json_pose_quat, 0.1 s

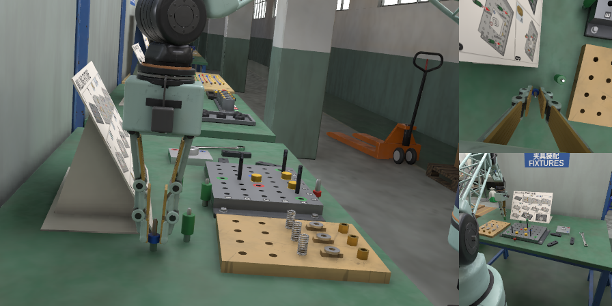R 952 469 30, 0 0 -100, -100 0 0, 19. Camera 944 1317 351, -12 -97 -22, -99 10 10
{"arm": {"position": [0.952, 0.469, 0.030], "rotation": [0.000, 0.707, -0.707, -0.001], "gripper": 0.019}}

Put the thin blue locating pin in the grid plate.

{"arm": {"position": [0.952, 0.469, 0.044], "gripper": 0.016}}
